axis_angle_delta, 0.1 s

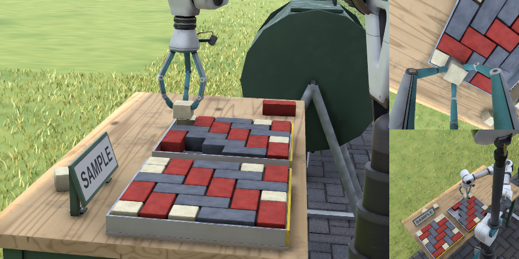R 475 -326 100, 0 1 -100, 19 98 1, 47, tips 0 -25 197, 28 16 199, -29 16 199. Base. Camera 502 1377 518, -3 -96 -28, -100 3 2

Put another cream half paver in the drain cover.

position: 0.0 -0.4 -0.7; rotation: 0.98 -0.21 0.00 1.6; gripper: 3.2; thumb: 0.0 0.8 -0.2; index: -3.7 -0.8 -1.2; middle: 3.8 -0.9 -1.2
